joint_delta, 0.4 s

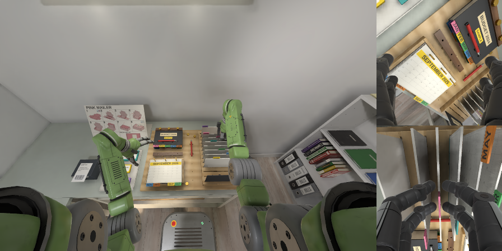R joints 4 8 54 43 131 133 -52, 572 -227 184, -1 0 -100, -100 0 1, 8, tips 19 -12 146, 18 12 147, -18 12 146, -18 -12 146. L joints 20 -29 58 92 148 136 -100, 450 253 220, 30 -21 -93, 75 -54 37, 126, tips 18 74 147, 18 -74 147, -18 -74 147, -18 74 147. Torso joints 821. Base. Camera 110 -1 862, 63 -1 -77, -1 -100 0

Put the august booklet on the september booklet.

R497503464513523458530501t500500500i500500500m500499500r500500500 B500500500
